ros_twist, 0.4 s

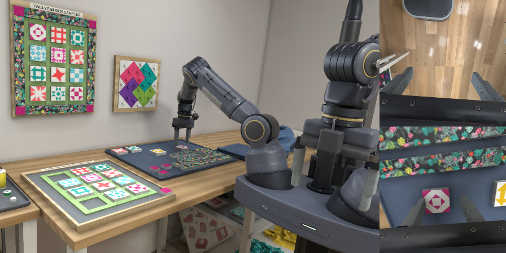R -62 -711 52, 0 1 -100, 100 -2 0, 64. L 414 162 229, 0 0 -100, 0 100 0, 110. Base. Camera 955 332 421, -70 -69 -19, -71 70 9

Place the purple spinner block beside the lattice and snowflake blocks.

right_twist: {linear: {x: -0.028, y: -0.025, z: -0.022}, angular: {x: 0.00, y: 0.00, z: 0.00}}
right_gripper: {position: 0.064}
left_twist: {linear: {x: 0.000, y: 0.000, z: 0.000}, angular: {x: 0.00, y: 0.00, z: 0.00}}
left_gripper: {position: 0.110}
cmd_vel: {linear: {x: 0.000, y: 0.000}, angular: {z: 0.000}}
